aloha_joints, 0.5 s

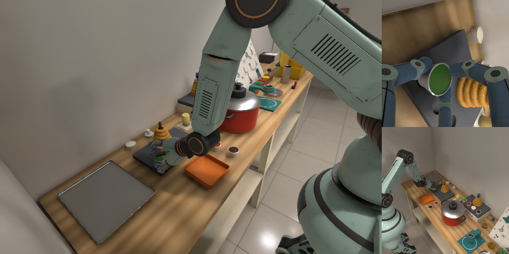R joints -21 43 122 20 -43 46, 563 159 57, 79 6 -62, 43 -77 47, 33, tips 0 -28 146, 13 7 141, -26 15 146. Torso joints 314. Base. Camera 114 501 545, 53 -64 -55, -79 -61 -5
[-0.359, 0.758, 2.125, 0.354, -0.745, 0.811, 0.23, 0.000, -0.028, 0.146, 0.013, 0.007, 0.141, -0.026, 0.015, 0.146, 0.314, 0.000, 0.000, 0.000]

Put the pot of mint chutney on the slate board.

[-0.357, 0.773, 2.120, 0.348, -0.755, 0.817, 0.12, 0.000, -0.017, 0.143, 0.012, 0.007, 0.141, -0.015, 0.001, 0.140, 0.314, 0.000, 0.000, 0.000]
